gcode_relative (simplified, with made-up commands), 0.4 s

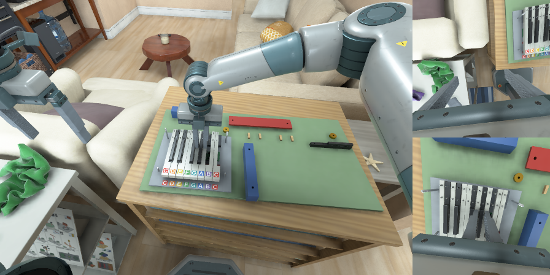R 534 64 63, 0 0 -100, 0 -100 0, 18. L 395 400 236, 0 0 -100, 0 -100 0, 128. Base. Camera 132 10 586, 64 6 -77, 9 -100 0

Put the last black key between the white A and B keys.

T1 G91 G1 X4.4 Y-30.5 Z35.3 A-0.1 B0.0 C-16.8 S17.8
